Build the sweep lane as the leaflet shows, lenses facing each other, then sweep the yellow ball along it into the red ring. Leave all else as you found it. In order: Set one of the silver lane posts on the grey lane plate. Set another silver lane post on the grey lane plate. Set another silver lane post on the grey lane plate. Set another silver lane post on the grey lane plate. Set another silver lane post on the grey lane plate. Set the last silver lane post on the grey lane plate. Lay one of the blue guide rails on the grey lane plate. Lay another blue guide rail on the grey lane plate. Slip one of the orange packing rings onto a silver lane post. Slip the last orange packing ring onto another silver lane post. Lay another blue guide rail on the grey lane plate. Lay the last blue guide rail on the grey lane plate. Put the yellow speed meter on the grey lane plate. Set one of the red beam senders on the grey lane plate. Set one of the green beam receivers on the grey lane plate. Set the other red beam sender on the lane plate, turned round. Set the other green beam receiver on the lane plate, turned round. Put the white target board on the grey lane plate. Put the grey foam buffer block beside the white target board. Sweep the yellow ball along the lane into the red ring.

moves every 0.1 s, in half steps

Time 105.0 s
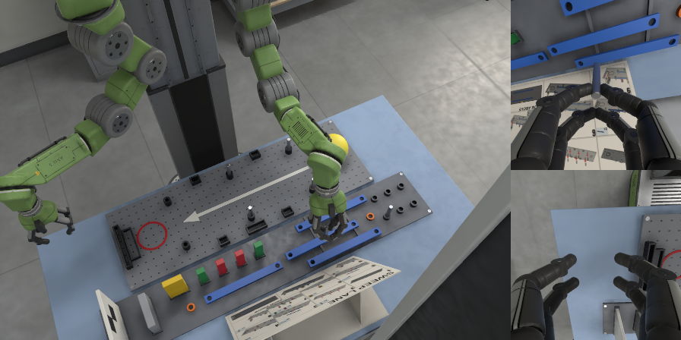C559 R345796387500600500591500541049t518468647i518532647m482532647r482468647e392743448 L534792379504594465599499511005t518510646i518490646m482495645r482505645e506752469

L389504550502554501500
L386504546502558501500
L384504545502560501500
L384504545501564503500
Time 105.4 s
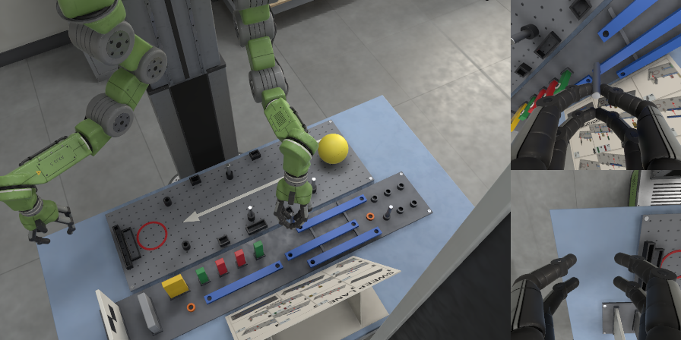C559 R345796387500600500591500541049t518468647i518532647m482532647r482468647e392743448 L512792387492594466597499474005t518510646i518490646m482495645r482505645e499755480

L386504546501566503500
L387504549499566502500
L385504548499568502500
L385504548502568501500
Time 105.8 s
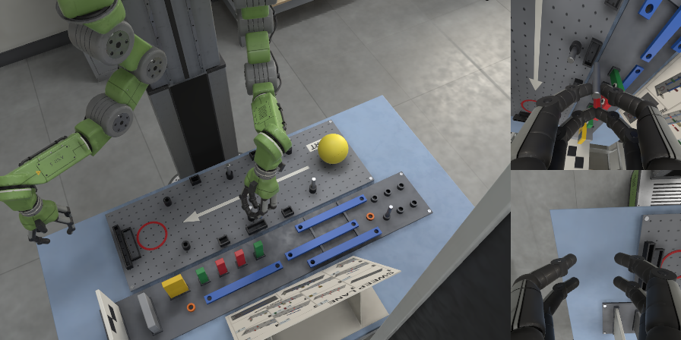C559 R345796388500600500591500541049t518468647i518532647m482532647r482468647e392743448 L484794398476594475569499428005t518510646i518490646m482495645r482505645e495756487

L386502546502568501500
L384504545501568503500
L384504545501566503500
L383502547499562502500
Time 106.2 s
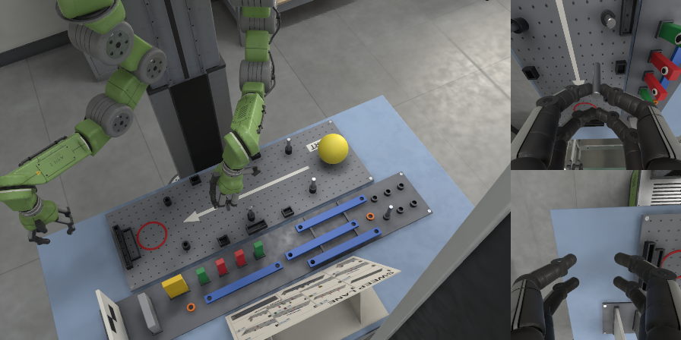C559 R345796387500600500591500541049t518468647i518532647m482532647r482468647e392743448 L462795407468594488533500406005t518510646i518490646m482495645r482505645e491755488

L383502547499560502500
L385502548502556501500
L383502547502552501500
L383506547499546502500
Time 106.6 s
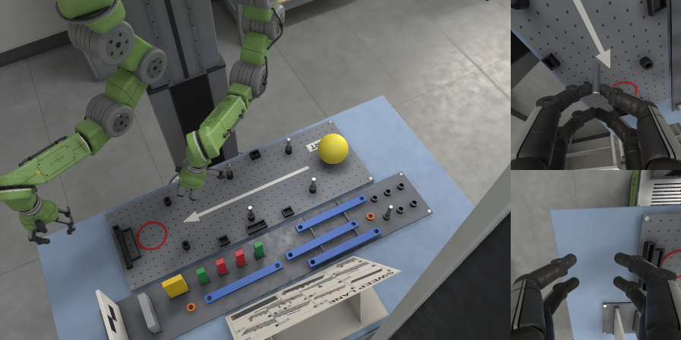C559 R345796387500600500591500541049t518468647i518532647m482532647r482468647e392743448 L434796418467594504488500401005t518510646i518490646m482495645r482505645e486754485

L386512546499540502500
L397518542499532502500
L412526538501524503500
L446534524501514503500
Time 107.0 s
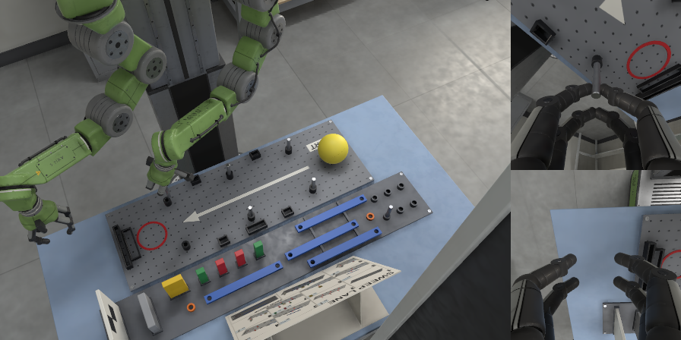C559 R345796387500600500591500541049t518468647i518532647m482532647r482468647e392743448 L415800425468594511468500405005t518510646i518490646m482495645r482505645e478753481

L476536511499508502500
L494524504
L501508503499500502500
hold
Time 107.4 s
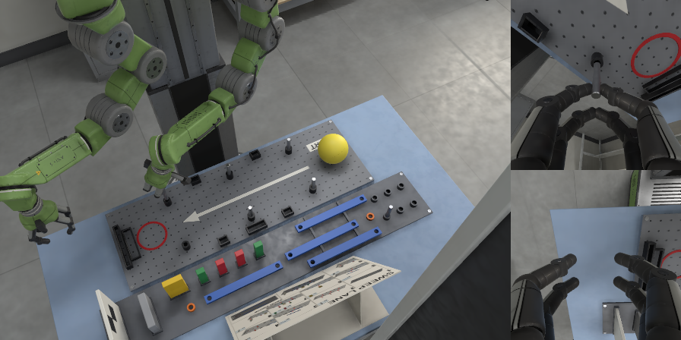C559 R345796387500600500591500541049t518468647i518532647m482532647r482468647e392743448 L412805426468594512465500406005t518510646i518490646m482495645r482505645e477755481

hold
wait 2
L502500501
hold
hold
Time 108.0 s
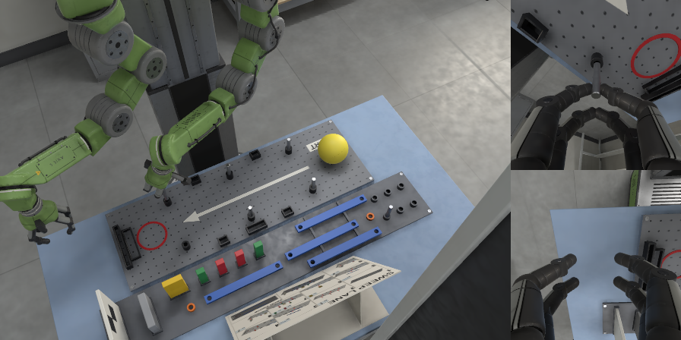C559 R345796387500600500591500541049t518468647i518532647m482532647r482468647e392743448 L412805426468594512465500406005t518510646i518490646m482495645r482505645e477755481

hold
L501500503
L498504504
L498506505
L498506504
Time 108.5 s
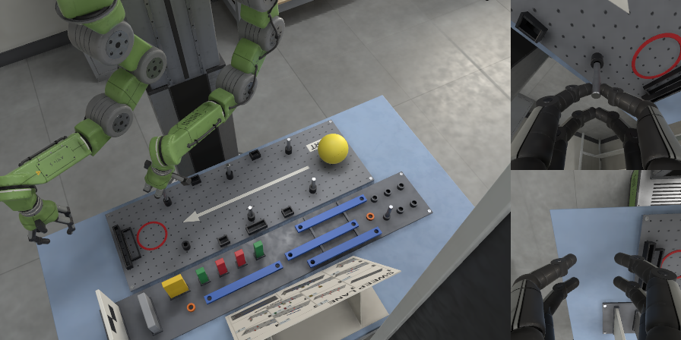C559 R345796387500600500591500541049t518468647i518532647m482532647r482468647e392743448 L411806426468594512465500406005t518510646i518490646m482495645r482505645e477755481

L501504503
L501504503
L501506503
L501508503
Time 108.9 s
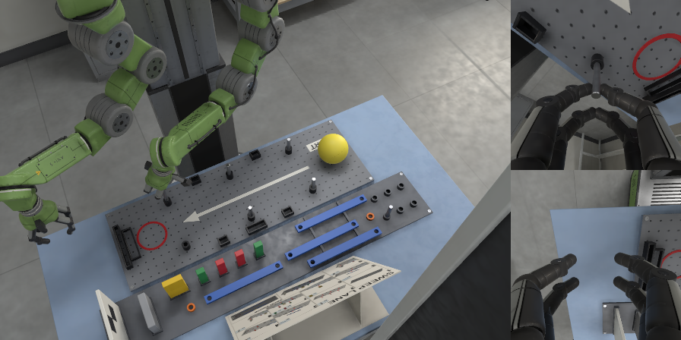C559 R345796387500600500591500541049t518468647i518532647m482532647r482468647e392743448 L411807427468594512465500406005t518510646i518490646m482495645r482505645e477755481

L502510501
L502510501
L501510503
L501510503
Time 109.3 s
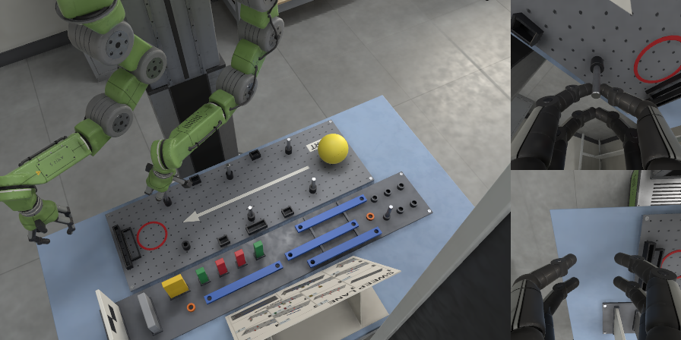C559 R345796387500600500591500541049t518468647i518532647m482532647r482468647e392743448 L411810426468594512465500406005t518510646i518490646m482495645r482505645e477756481

L501510503
L501510503
L501510503
L501510503
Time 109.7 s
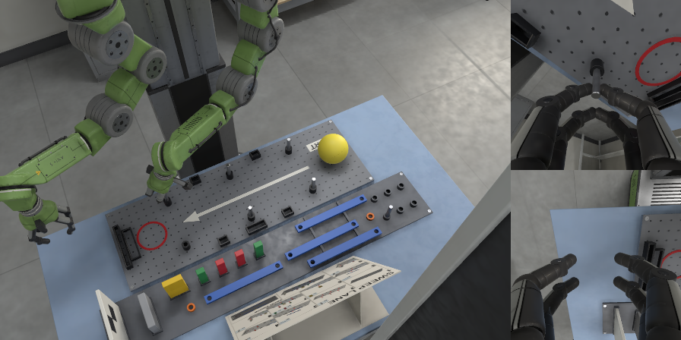C559 R345796387500600500591500541049t518468647i518532647m482532647r482468647e392743448 L411813426468594512465500406005t518510646i518490646m482495645r482505645e477756481

hold
hold
Lt500476487i500536477m500531479r500469479
Lt500488495i500519492m500516492r500484492
Lt500501500i500501500m500501500r500499500
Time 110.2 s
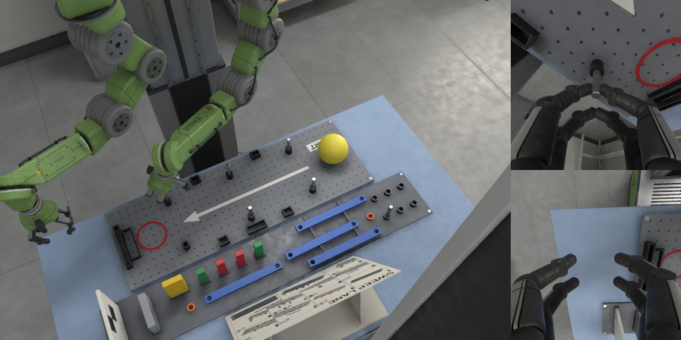C559 R345796387500600500591500541049t518468647i518532647m482532647r482468647e392743448 L411813426468594512465500406005t518510646i518490646m482495645r482505645e477757481

Li500499500m500499500r500501500
Lt500501499i500499499m500499499r500501499
Lt500501499i500498499m500499499r500501499
Lt500502500i500497500m500498500r500502500
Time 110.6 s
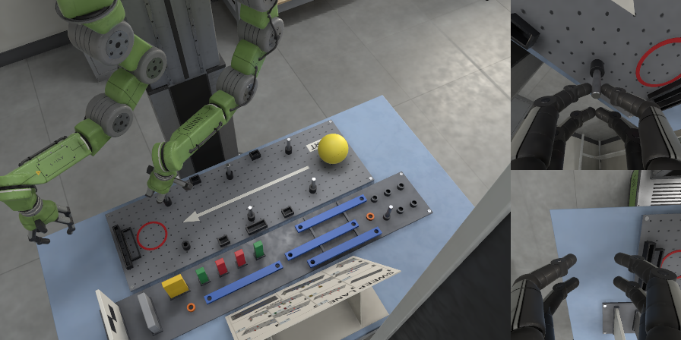C559 R345796387500600500591500541049t518468647i518532647m482532647r482468647e392743448 L411813426468594512465500406010t518514646i518487646m482493645r482507645e477757481

Lt500506500i500494500m500491501r500509501
Li500495500m500491501r500509501
Lt500502500i500497500m500492501r500508501
hold
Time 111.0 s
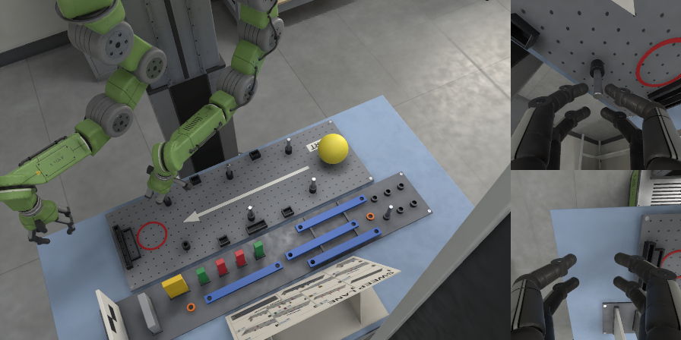C559 R345796387500600500591500541049t518468647i518532647m482532647r482468647e392743448 L411813426468594512465500406021t518519646i518482646m482484646r482516646e477757481

hold
L501474503t500501500i500499500m500498500r500502500
L504452502
L520448498500496500500
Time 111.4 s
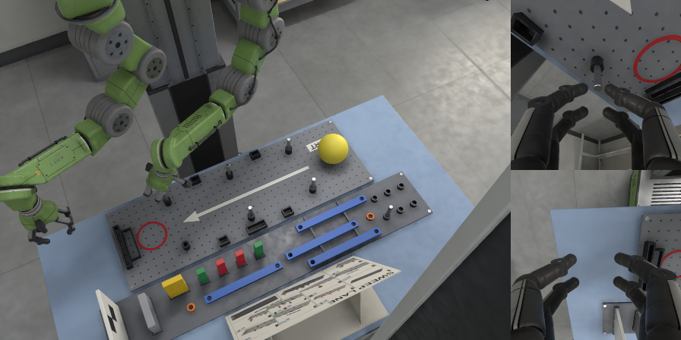C559 R345796387500600500591500541049t518468647i518532647m482532647r482468647e392743448 L412808426468594511465499406021t518519646i518481646m482482646r482518646e477756481

Re500502500 L543458497501494498500e518486510
L576472492499490497500
L604480486498484495500
L619490487500478496500
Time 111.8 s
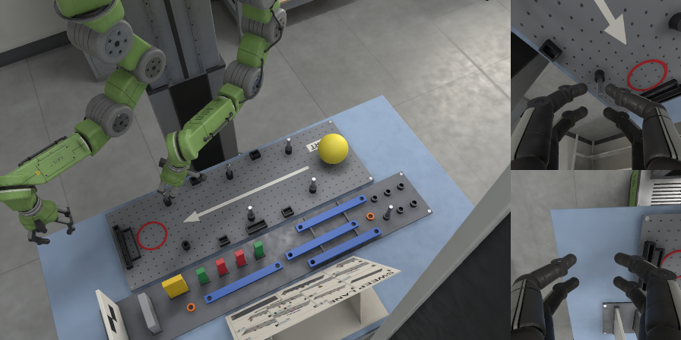C559 R345796387500600500591500541049t518468647i518532647m482532647r482468647e392743448 L426801424468594508473499404022t518519646i518481646m482481646r482519646e484754486

L624494486501476494500
L625500485500472491500
L623500484500470491500
L625500485500466491500
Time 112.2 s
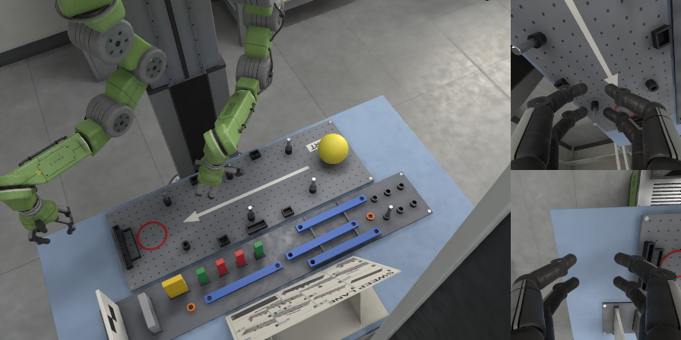C559 R345796387500600500591500541049t518468647i518532647m482532647r482468647e392743448 L453801421471596502493499400022t518519646i518481646m482481646r482519646e491755493

L625500485500464489500
L625502485502462490500
L625502485502462490500
L625502485503460488500
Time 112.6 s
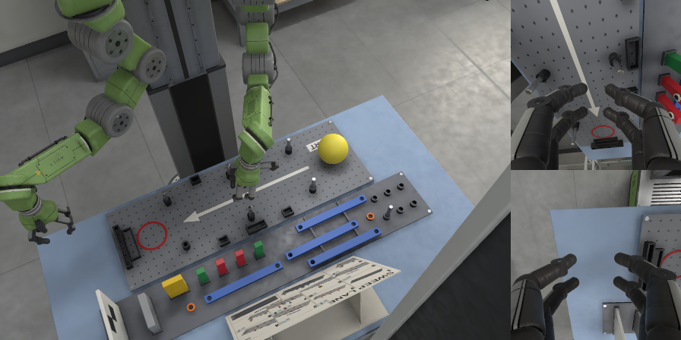C559 R345796387500600500591500541049t518468647i518532647m482532647r482468647e392743448 L479801417477597495520500402022t518519646i518481646m482481646r482519646e493754496

L625500485503458488500
L625500483503458488500
L625500483503460488500
L625500485505460489500
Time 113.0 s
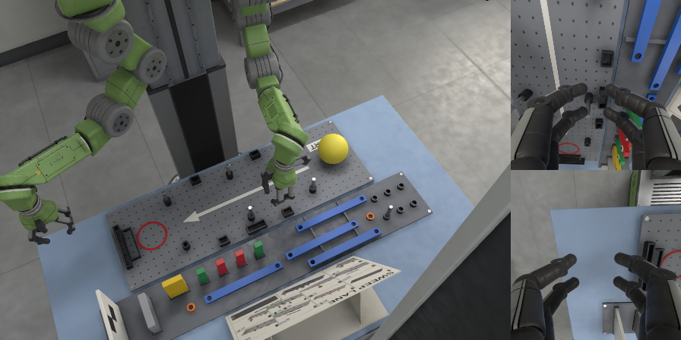C559 R345796387500600500591500541049t518468647i518532647m482532647r482468647e392743448 L506801413485599492548500412022t518519646i518481646m482481646r482519646e496754492

L625500485506458492500
L625500483506460492500
L625500483506462492500
L627500483506462492500
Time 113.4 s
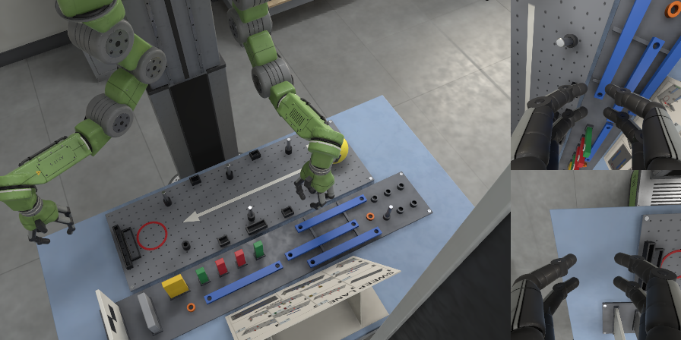C559 R345796387500600500591500541049t518468647i518532647m482532647r482468647e392743448 L529801410491599493569501427022t518519646i518481646m482481646r482519646e504752482

L625498483506464492500
L625498483506466492500
L627500483505470493500
L627502483504472495500
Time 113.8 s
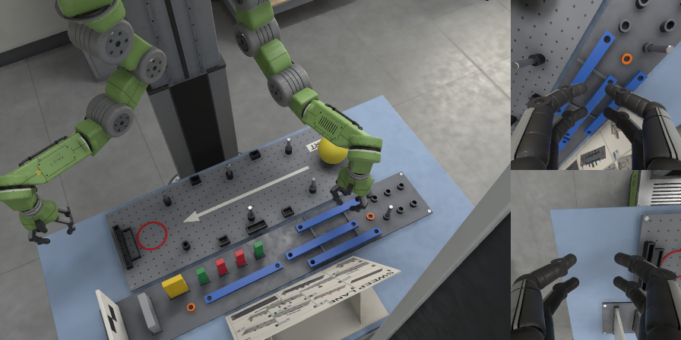C559 R345796387500600500591500541049t518468647i518532647m482532647r482468647e392743448 L556802407497600497585501448022t518519646i518481646m482481646r482519646e517747470

L623506484504476495500
L614514484502480495500
L600522487502484496500
L564530493500490496500
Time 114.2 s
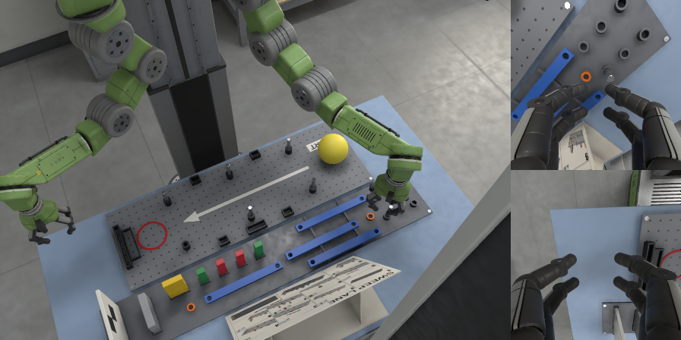C559 R345796387500600500591500541049t518468647i518532647m482532647r482468647e392743448 L583805403498600500593502463022t518519646i518481646m482481646r482519646e532739460

L529532498
L507522499
hold
hold
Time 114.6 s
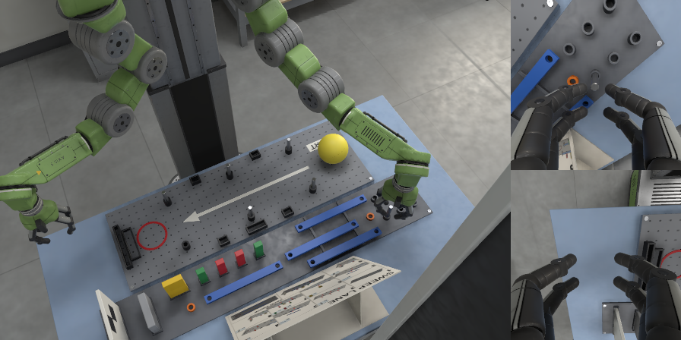C559 R345796388500600500591500541049t518468647i518532647m482532647r482468647e392743448 L587810402500600500594500465022t518519646i518481646m482481646r482519646e535738459

hold
Re499510497 L497512501e501514498
L496526498
L497530501
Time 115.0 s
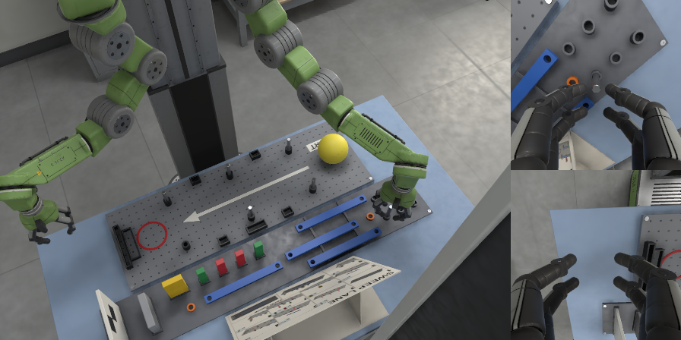C559 R345796388500600500591500541049t518468647i518532647m482532647r482468647e392745448 L586813402500600500594500465022t518519646i518481646m482481646r482519646e535741458

L500522500500500500500
L498514504
hold
hold
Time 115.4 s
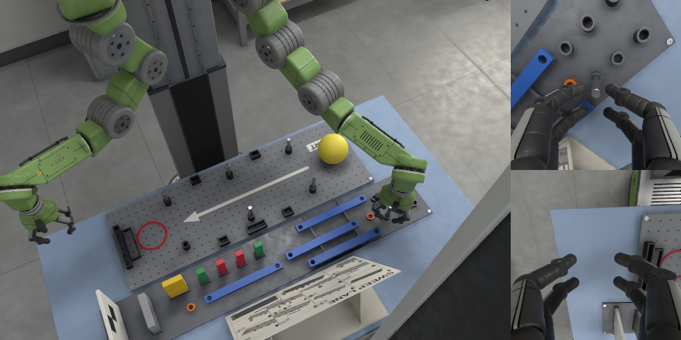C559 R345796387500600500591500541049t518468647i518532647m482532647r482468647e392744448 L587816402500600500594500465022t518519646i518481646m482481646r482519646e535741458

L499498502t500498500i500502500m500502500r500498500
Lt500496500i500505500m500505500r500496500
hold
Lt500496500i500505500m500505500r500496500
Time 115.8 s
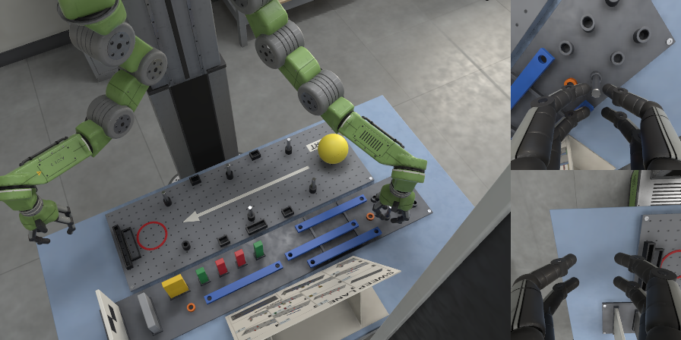C559 R345796387500600500591500541049t518468647i518532647m482532647r482468647e392744448 L587816402500600500594500465014t518515646i518485646m482485647r482515646e535741458

Lt500496500i500505500m500505500r500496500
Lt500496500i500505500m500505500r500496500
Lt500496500i500502500m500505500r500496500
Lt500501500i500500499m500505500r500496500
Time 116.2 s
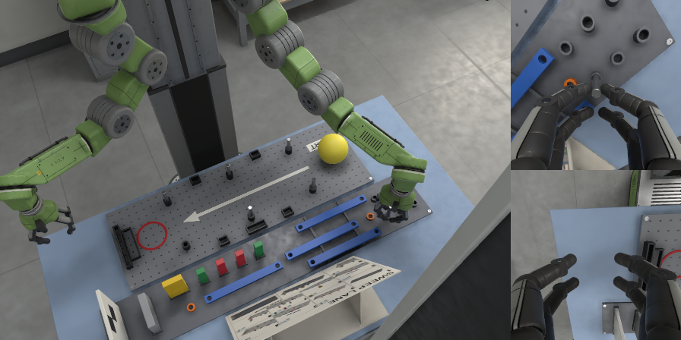C559 R345796388500600500591500541049t518468647i518532647m482532647r482468647e392744448 L587816402500600500594500465009t518512647i518487647m482491647r482511646e535741458

Li500500499m500505500r500496500
Lm500504500r500496500
Lm500503500r500496500
Lt500499500i500501500m500502499r500499500
Lt500489496i500515494m500516492r500485493
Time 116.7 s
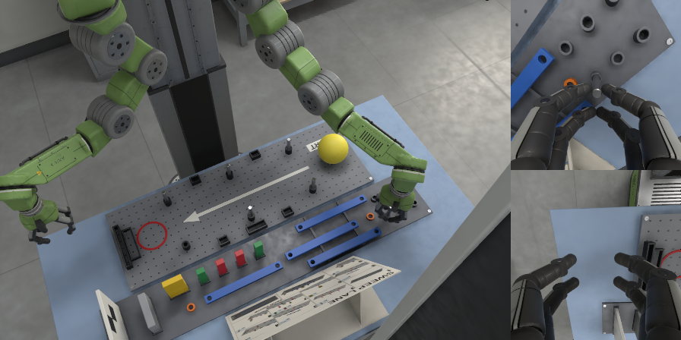C559 R345796387500600500591500541049t518468647i518532647m482532647r482468647e392744448 L587816402500600500594500465011t518514647i518487646m482494647r482508647e535741458

Lt500479490i500529485m500529482r500472483
Lt500474485i500536477m500536474r500465475
hold
hold
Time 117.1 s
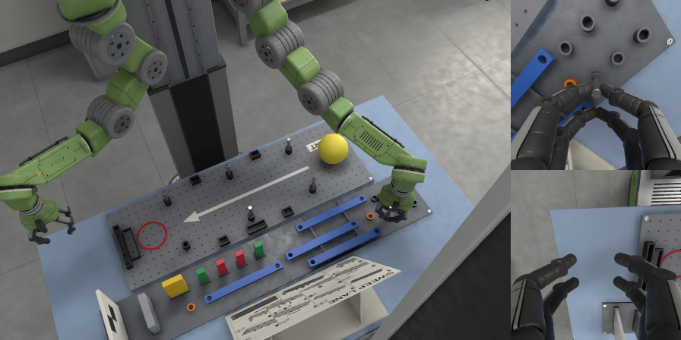C559 R345796387500600500591500541049t518468647i518532647m482532647r482468647e392744448 L587816402500600500594500465005t518511645i518490646m482497646r482506646e535741458

L499478502t500476487
L497460501
L487452501500498500500
L470456500
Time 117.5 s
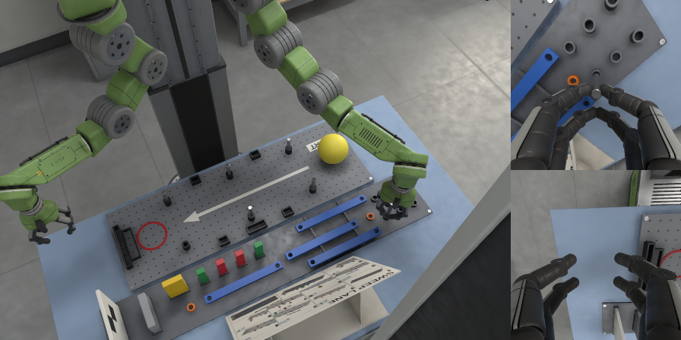C559 R345796387500600500591500541049t518468647i518532647m482532647r482468647e392744448 L586811402500600500594500465005t518511645i518490646m482497646r482506646e534741459

L437460494500494500500
L404468491500490500500
L381480487502488501500
L371488485502486501500
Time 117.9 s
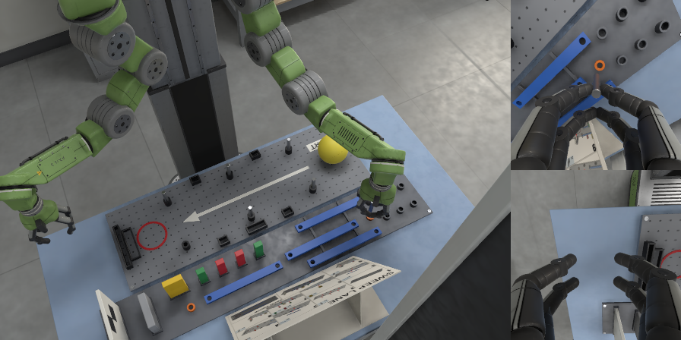C559 R345796388500600500591500541049t518468647i518532647m482532647r482468647e392744448 L568803399501600499596499471005t518511645i518490646m482497646r482506646e522746462

L367492486501482503500
L369494486501480503500
L371496485501478503500
L371496485501478503500
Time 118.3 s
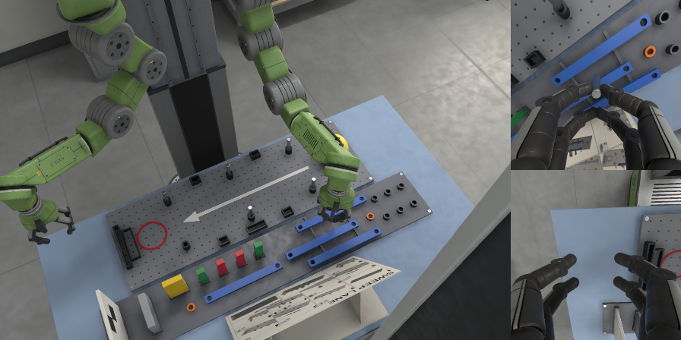C559 R345796387500600500591500541049t518468647i518532647m482532647r482468647e392744448 L540801396501600500599499485005t518511645i518490646m482497646r482506646e509750466

L370496487501476503500
L369496486499476502500
L369496486499476502500
L369494486501476503500
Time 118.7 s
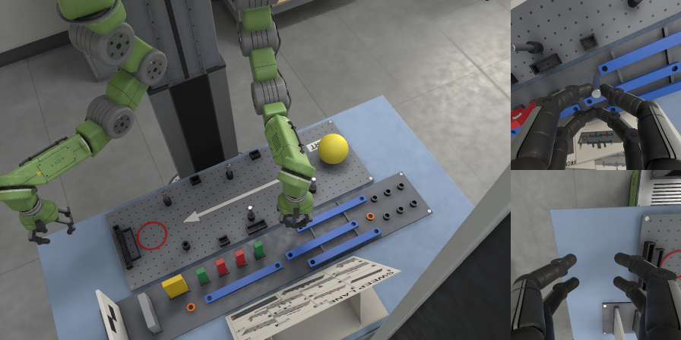C559 R345796387500600500591500541049t518468647i518532647m482532647r482468647e392744448 L515801392501600500600499500005t518511645i518490646m482497646r482506646e499753467

L371494485501476503500
L371494485499476502500
L373494486499476502500
L370494487499476502500
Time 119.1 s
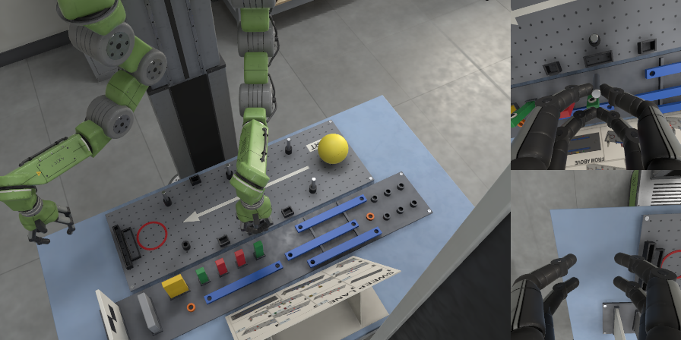C559 R345796387500600500591500541049t518468647i518532647m482532647r482468647e392745448 L484800388501600500598499521005t518511645i518490646m482497646r482506646e490753463

L370494487499478502500
L372494488499482502500
L370496487499484502500
L373500486499484502500
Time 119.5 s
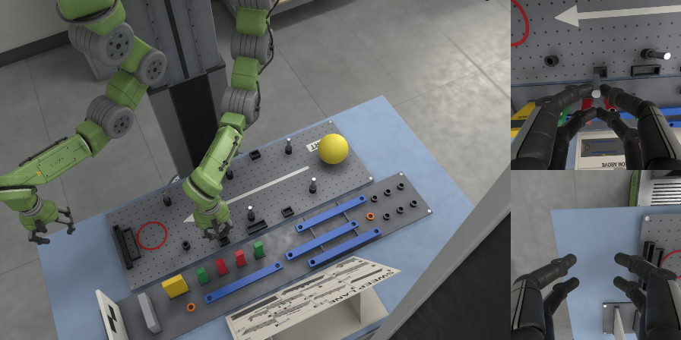C559 R345796387500600500591500541049t518468647i518532647m482532647r482468647e392745448 L456799385501600500594499535005t518511645i518490646m482497646r482506646e479750457

L383510488499488502500
L402520490498492504500
L437530494498494504500
L472534499
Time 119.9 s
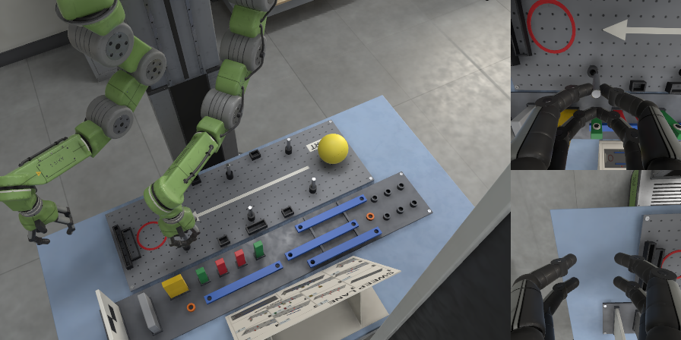C559 R345796387500600500591500541049t518468647i518532647m482532647r482468647e392745448 L435803382501600501591499541005t518511645i518490646m482497646r482506646e468746451

L495524502
hold
hold
hold
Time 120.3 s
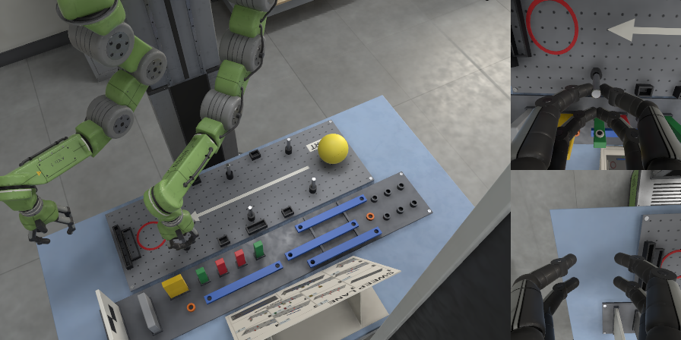C559 R345796387500600500591500541049t518468647i518532647m482532647r482468647e392744448 L434807382500600500591500542005t518511645i518490646m482497646r482506646e468746451

hold
L502504501
L502508501
L501506503
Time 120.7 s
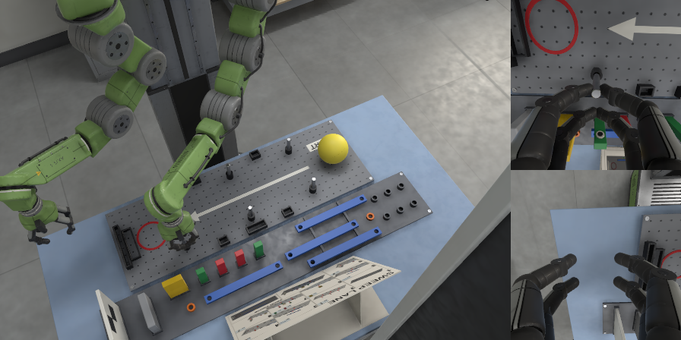C559 R345796387500600500591500541049t518468647i518532647m482532647r482468647e392744448 L434808382500600500591500542005t518511645i518490646m482497646r482506646e468747451

L501504503
L501504503
L501506503
L501506503
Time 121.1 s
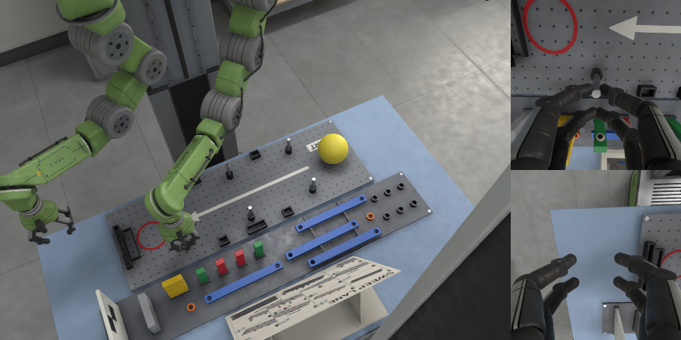C559 R345796387500600500591500541049t518468647i518532647m482532647r482468647e392744448 L434809382500600500591500542005t518511645i518490646m482497646r482506646e468747451

L501508503
L501508503
L501510503
L501510503
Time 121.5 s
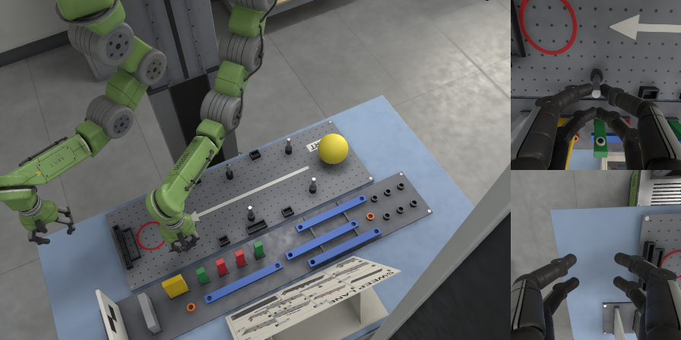C559 R345796387500600500591500541049t518468647i518532647m482532647r482468647e392744448 L434811382500600500591500542005t518511645i518490646m482497646r482506646e468747451

L501510503
L501508503
L501508503
L501510503
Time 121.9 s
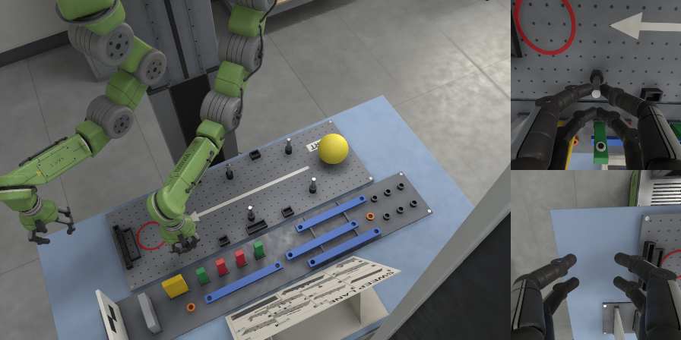C559 R345796387500600500591500541049t518468647i518532647m482532647r482468647e392744448 L434814382500600500591500542005t518511645i518490646m482497646r482506646e468747451

hold
L501502503
hold
hold
Lt500483492i500526485m500526484r500475485
